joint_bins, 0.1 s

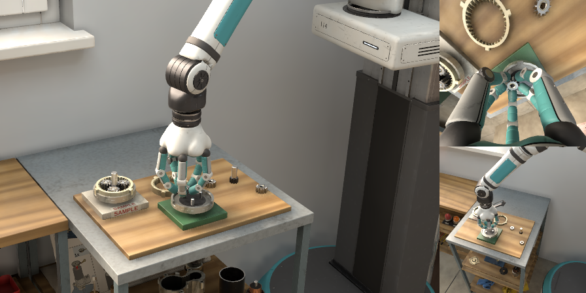R joints -16 61 78 -1 41 -77, 666 168 73, 1 -1 -100, -5 100 -1, 23, tips 0 -20 146, 20 -7 146, 11 15 146, -11 15 146, -19 -7 146. Torso joints 777. Camera 1293 1396 812, -45 -78 -42, -87 48 4

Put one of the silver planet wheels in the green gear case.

128 129 127 128 128 128 13 128 128 128 128 128 128 128 128 128 128 128 128 128 128 128 128
